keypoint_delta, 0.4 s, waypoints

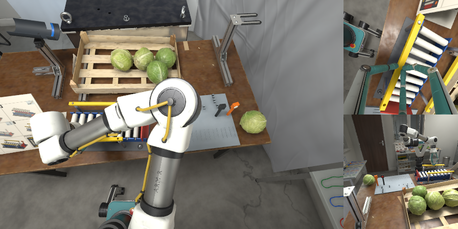R -343 727 205, -6 98 17, 10 -16 98, 9, tips 0 -13 198, 6 8 197, -2 9 196. Base. Camera 868, 3 91 41, 100 -3 0

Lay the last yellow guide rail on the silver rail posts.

R500490501503498506501501489t500517495i486487492m511485494 B500500500
